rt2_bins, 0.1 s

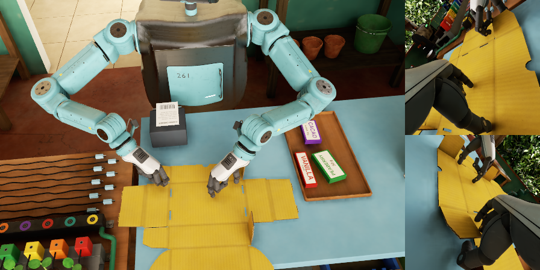R 509 -153 863, 7 8 -99, 64 76 11, 29, tips 16 17 107, 16 77 108, 6 44 74. L 559 55 876, 2 -1 -100, -52 85 -2, 51, tips 12 1 124, 14 -85 126, 6 -43 72. Base. Camera 1199 -13 1796, -68 2 -73, 7 100 -4

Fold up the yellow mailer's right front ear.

0 128 134 137 132 125 126 179 128 128 128 128 128 128 128 128 128 128 128 128 128 128 128 160 128 127 128 128 129 128 128 128 127 128 128 128
